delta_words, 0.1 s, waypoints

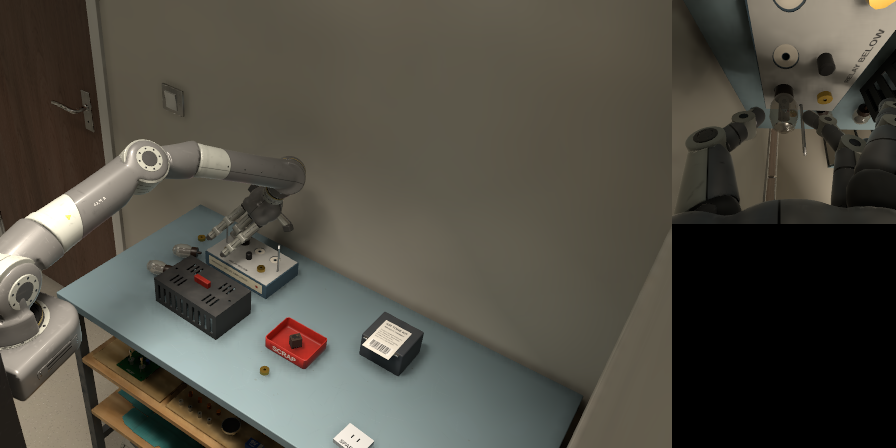R -149 1163 1574, -41 86 30, -60 -1 -80, 51, tips 0 -38 175, 30 122 160, 0 36 178, -30 122 159. Base. Camera 1272, 5 58 81, 100 -9 0

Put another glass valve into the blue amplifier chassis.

R up 15 tipright 1 open 1t500500500i500503498m500499500r500503498 B500500499
